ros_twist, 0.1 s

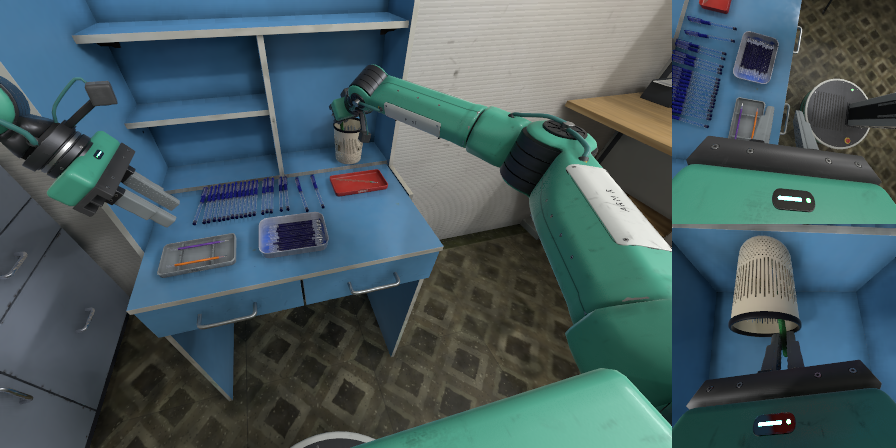R 908 -231 150, 76 8 -65, -18 98 -9, 9. L 509 157 216, 0 -56 -83, -100 -2 0, 30. Base. Camera 135 -19 499, 69 -17 -70, -24 -97 0

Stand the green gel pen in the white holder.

right_twist: {linear: {x: 0.000, y: 0.000, z: 0.000}, angular: {x: 0.00, y: 0.00, z: 0.00}}
right_gripper: {position: 0.026}
left_twist: {linear: {x: 0.000, y: 0.000, z: 0.000}, angular: {x: 0.00, y: 0.00, z: 0.00}}
left_gripper: {position: 0.030}
cmd_vel: {linear: {x: 0.000, y: 0.000}, angular: {z: 0.00}}
